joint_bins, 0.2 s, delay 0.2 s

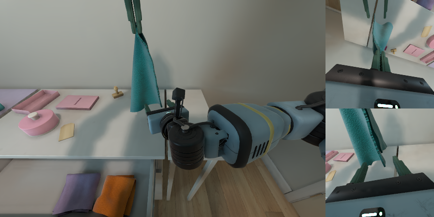R joints 120 23 -97 126 10 -84 94, 541 16 969, 91 31 -27, 32 -95 -1, 72. L joints 160 8 -96 56 -69 102 54, 586 66 1195, 24 0 -97, -10 99 -2, 3. Torso joints 337. Base. Head 0 42. Camera 221 0 1244, 74 0 -67, 0 -100 0

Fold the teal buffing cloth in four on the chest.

128 128 128 128 128 128 128 74 128 128 128 128 128 128 128 0 128 128 128 128 128 128
